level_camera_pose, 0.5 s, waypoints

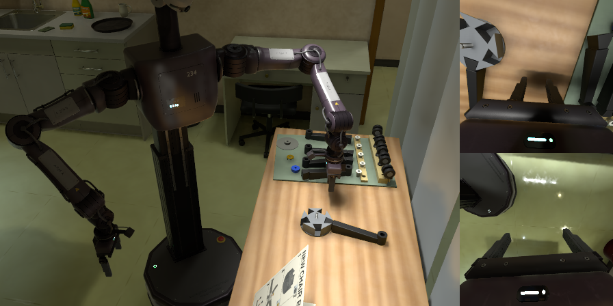R -454 1126 973, 0 100 0, -5 0 -100, 110. L 351 1042 1244, 0 100 -1, 11 1 99, 39. Base. Camera 1127, -2 58 82, 100 4 0
R386782493500600500495500400110 L588760561500600499511501599039 B500500500

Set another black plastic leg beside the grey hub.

R386781493500600500495500400110 L583763597500600500488500599039
